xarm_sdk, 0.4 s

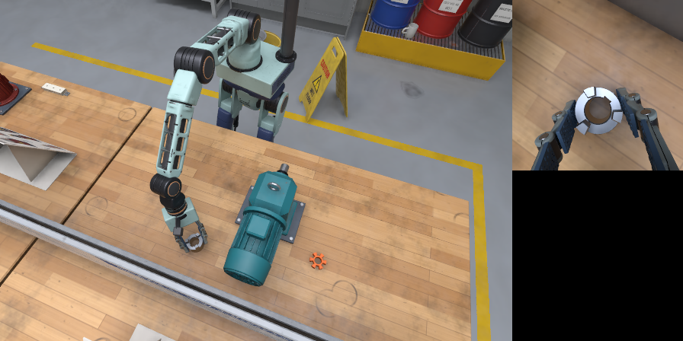R 715 218 38, 18 29 -94, 85 -53 0, 57. Base. Camera 859 556 1018, -44 -27 -86, -52 86 0
arm.set_servo_cartesian([714.9, 218.2, 38.0, -179.9, -20.0, 58.0])
arm.set_gripper_position(349)
base.move(0.0, 0.0, 0.0)

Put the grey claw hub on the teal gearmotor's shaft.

arm.set_servo_cartesian([673.1, 220.1, 75.9, -186.9, -22.1, 60.4])
arm.set_gripper_position(276)
base.move(-0.1, -0.1, 0.0)
